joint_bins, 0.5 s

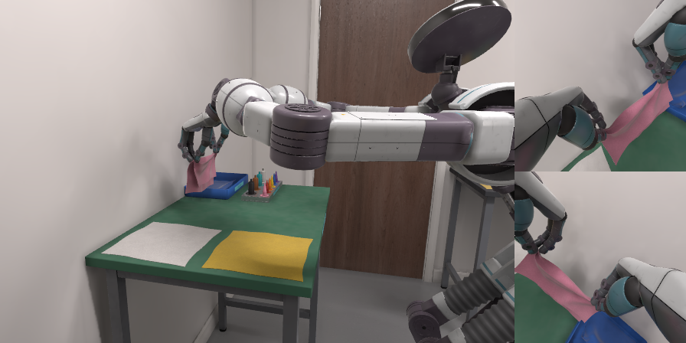R joints 121 42 -78 90 61 -67 40, 919 -162 217, 13 1 -99, 97 18 13, 0, tips 20 56 153, 35 59 154, 4 62 155. L joints 122 31 -80 88 -124 71 -130, 917 40 215, 13 0 -99, -98 17 -13, 0, tips 23 -53 152, 30 -72 153, 6 -67 153. Torso joints 370. Base. Camera 428 1098 413, 24 -95 -21, -97 -25 0

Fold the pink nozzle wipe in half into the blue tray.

126 136 131 129 132 130 120 0 128 128 128 128 128 128 128 128 128 129 119 127 125 125 131 134 0 128 128 128 128 128 128 128 128 128 128 128 128 128
